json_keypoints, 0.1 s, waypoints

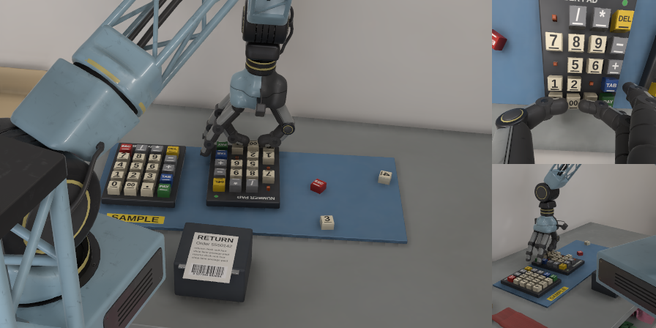R 774 14 46, -3 5 -100, -39 92 5, 16, tips 0 -22 158, 30 95 176, 0 17 161, -30 95 176. Camera -520 -524 998, 75 32 -58, 41 -91 3
{"arm": {"points": [777.4, 8.4, 166.2, 781.0, -2.4, 45.4, 767.4, 30.4, 47.3], "thumb": [0.0, -21.7, 157.6], "index": [30.3, 95.1, 176.1], "middle": [0.0, 17.1, 160.9], "ring": [-30.3, 94.8, 176.3]}}

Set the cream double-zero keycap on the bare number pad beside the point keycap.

{"arm": {"points": [777.5, 8.8, 165.1, 781.4, -3.3, 44.2, 766.8, 32.5, 46.3], "thumb": [0.0, -22.8, 158.1], "index": [30.3, 95.2, 176.2], "middle": [0.0, 18.5, 160.8], "ring": [-30.3, 94.9, 176.6]}}
